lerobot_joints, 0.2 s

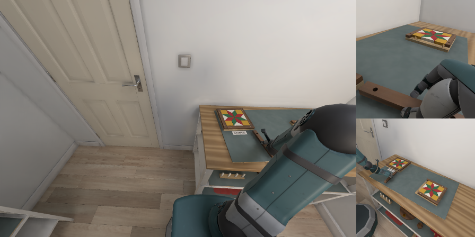R joints 43 22 130 -21 48, 470 -336 48, 55 10 -83, 18 -98 0, 9, tips 15 30 124, 15 64 126, 7 43 70. Torso joints 546. Base. Camera 21 177 680, 71 4 -71, 6 -100 0
{"j1.pos": 43.2, "j2.pos": 22.3, "j3.pos": 129.9, "j4.pos": -20.7, "j5.pos": 48.4, "grip.pos": 10, "thumb_x.pos": 15.2, "thumb_y.pos": 29.8, "thumb_z.pos": 124.5, "index_x.pos": 15.5, "index_y.pos": 64.5, "index_z.pos": 125.7, "middle_x.pos": 6.6, "middle_y.pos": 43.4, "middle_z.pos": 70.1, "t1.pos": 545.6, "forward.pos": 0.0, "left.pos": 0.0, "turn_left.pos": 0.0}

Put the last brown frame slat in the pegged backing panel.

{"j1.pos": 43.2, "j2.pos": 20.0, "j3.pos": 129.3, "j4.pos": -17.8, "j5.pos": 48.3, "grip.pos": 0, "thumb_x.pos": 16.0, "thumb_y.pos": 34.8, "thumb_z.pos": 123.6, "index_x.pos": 16.0, "index_y.pos": 59.7, "index_z.pos": 124.6, "middle_x.pos": 6.6, "middle_y.pos": 43.3, "middle_z.pos": 68.8, "t1.pos": 545.5, "forward.pos": -0.1, "left.pos": 0.0, "turn_left.pos": 0.0}
